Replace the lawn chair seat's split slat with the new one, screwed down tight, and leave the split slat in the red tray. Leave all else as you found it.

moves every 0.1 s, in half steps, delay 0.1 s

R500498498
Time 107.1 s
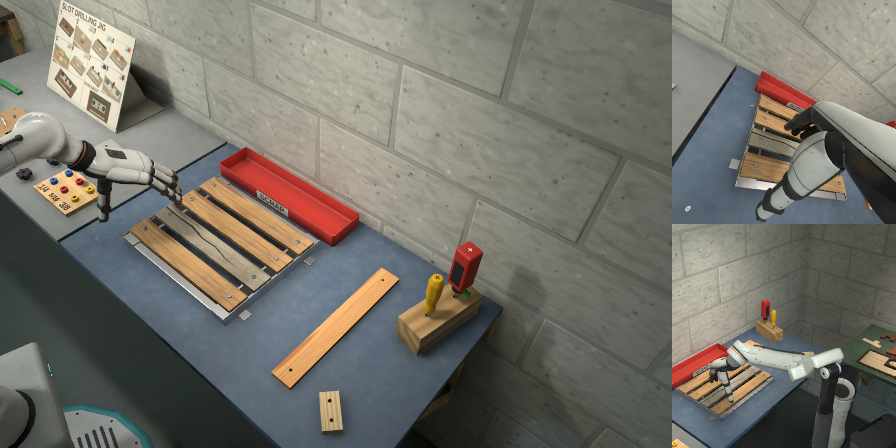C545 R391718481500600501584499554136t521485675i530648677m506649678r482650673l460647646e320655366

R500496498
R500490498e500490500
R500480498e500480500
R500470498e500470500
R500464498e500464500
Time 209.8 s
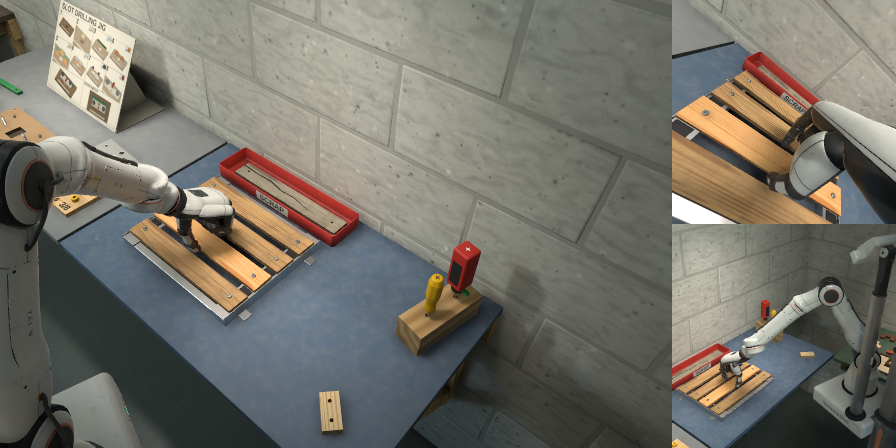C545 R432738475501600499565500576035t522527677i521604678m509564589r485561580l469559572e407607369

R500468498m500499508r501496506l500498504
R500476498m500500509r500498508l501498508
R500482498i500501500m500500508
Rm500499507r500500503l501499505
R500496498r500500503
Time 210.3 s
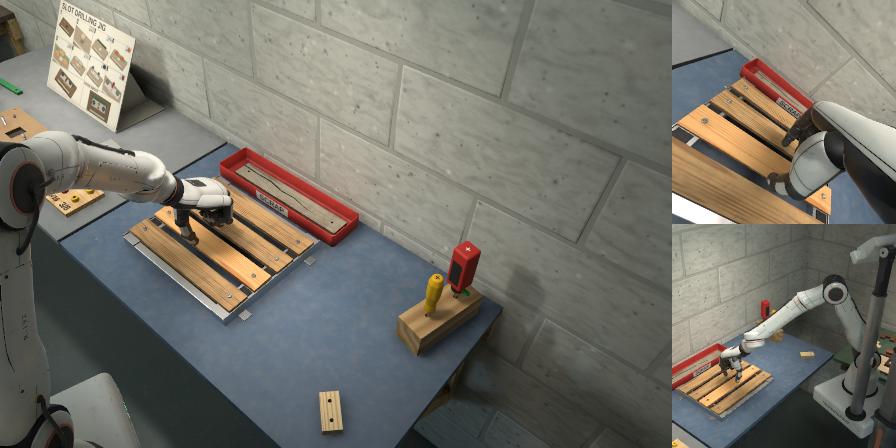C545 R432731475501600499564500576036t522527677i521606678m509563602r486557589l469556582e406604365

Rr500500503l501500502
Rr500500503
R501498494r500500502
R513500486498500502500l500500501
R530502475495500505500
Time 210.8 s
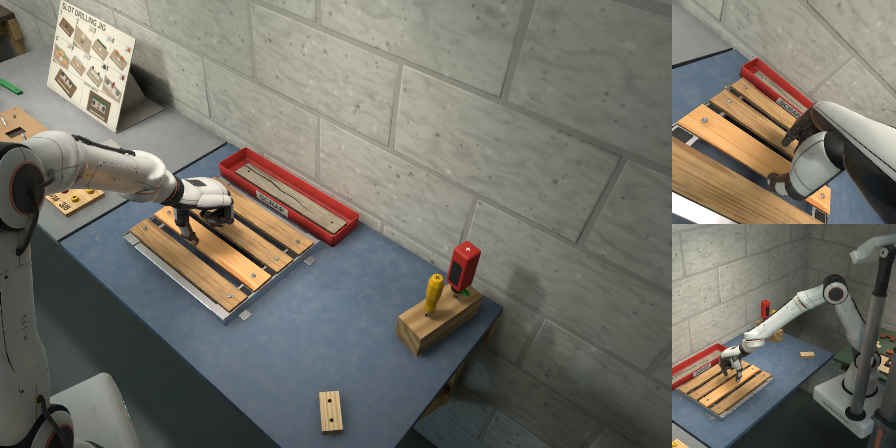C545 R432731474501600499564500576036t522527677i521606678m509562605r486557593l470555584e406604365

R544506464494500507500
R552506456492500509500
R554508454492502511500
R552510456492502509500
R542514464493500507500
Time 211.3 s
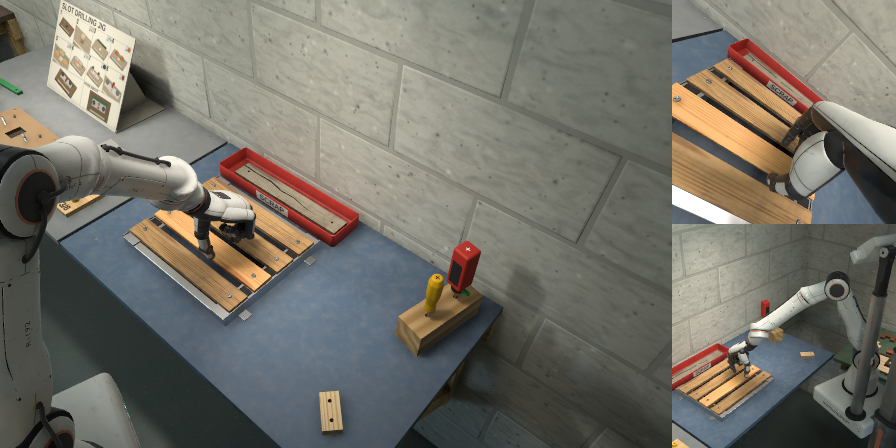C545 R444734463493599492564511576036t522527677i521606678m509562605r486557594l470555585e412603361

R530520475495500505500
R513522486
R502518490
R497510493
R495502493
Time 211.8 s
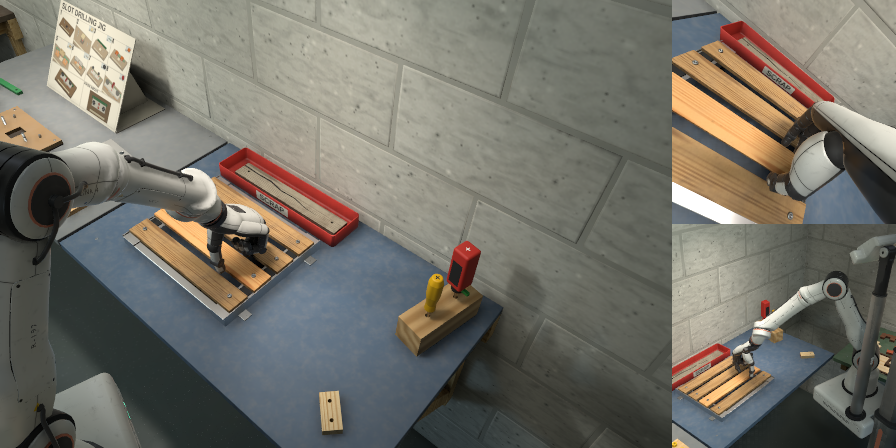C545 R449739458490599489564515575036t522527677i521606678m509562605r486557594l470555585e415604362

hold
hold
R500496498i500498500
R502490500
R502482500
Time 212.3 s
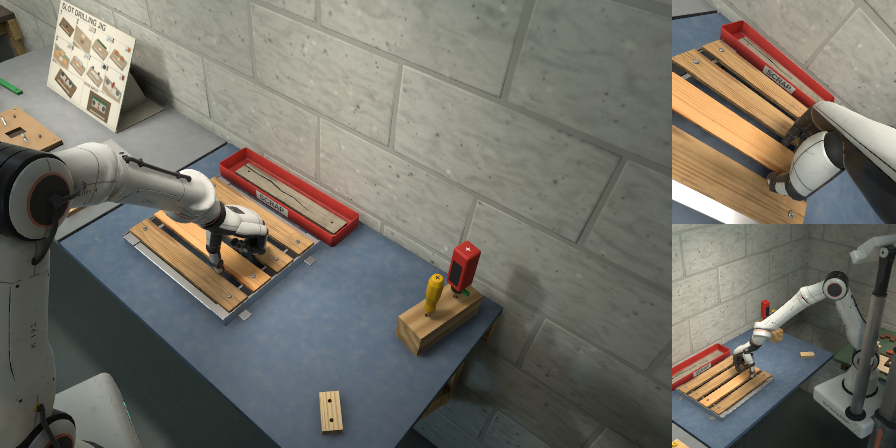C545 R449739458490599489564515575036t522527677i521607678m509562605r486557594l470555585e415603362

R502474500
R500468498
R500466498
R500470498
R500478498
